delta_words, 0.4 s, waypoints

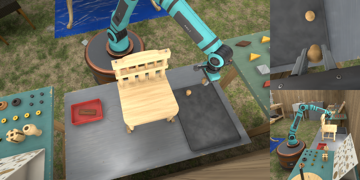R 363 824 481, 1 100 0, -23 0 97, 30. Base. Camera 970, -5 88 46, 100 6 0

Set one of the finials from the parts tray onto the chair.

R right 1 up 167 ccw 15 close 3 B500500500
